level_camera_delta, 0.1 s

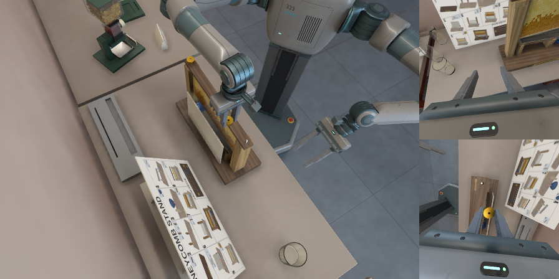R 74 782 440, 0 100 1, -86 1 -50, 31. L 364 941 371, -62 72 -31, -41 4 91, 66. Base. Camera 1178, 1 91 42, 100 -1 0

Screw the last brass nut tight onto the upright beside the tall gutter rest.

R552510464499486500492 L500500500500500500500 B500500500
